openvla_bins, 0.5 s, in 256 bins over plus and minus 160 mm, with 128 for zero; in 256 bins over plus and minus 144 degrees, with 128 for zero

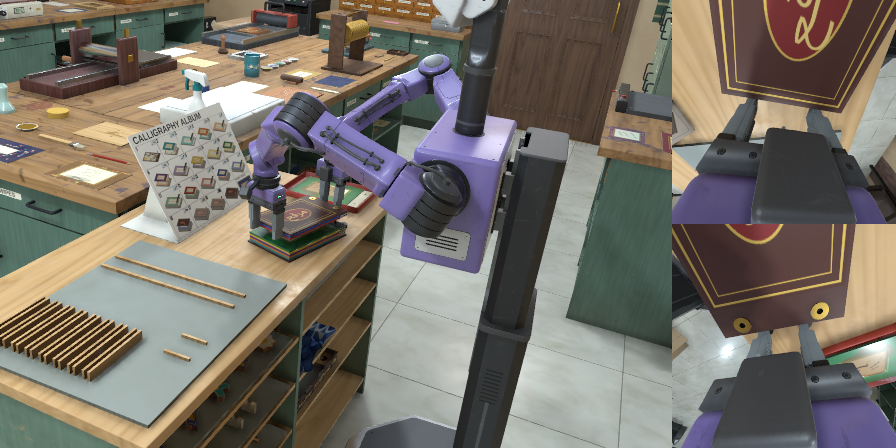R -16 -62 1824, -11 90 42, -76 -35 55, 40. L -180 12 1639, -6 89 45, 76 33 -56, 71. Base. Camera 1614, 8 -90 -44

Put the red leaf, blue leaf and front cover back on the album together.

127 133 130 128 128 128 109 128 133 130 128 128 128 192 128 128 128
